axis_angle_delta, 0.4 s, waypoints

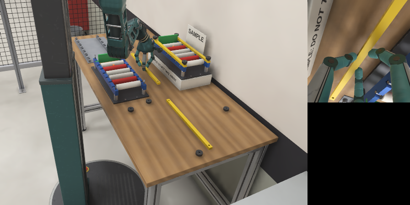R 281 357 46, 0 0 -100, -97 -25 0, 34, tips 0 -13 154, 27 15 153, -27 16 153. Base. Camera 16 -981 756, 20 80 -57, 98 -19 7

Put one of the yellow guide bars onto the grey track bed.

position: -4.9 -3.3 5.9; rotation: -0.83 -0.38 -0.42 0.2; gripper: 1.8; thumb: 0.0 1.6 -0.7; index: -0.7 -0.4 -0.3; middle: 0.7 -0.4 -0.2
base: 0.0 0.0 0.0
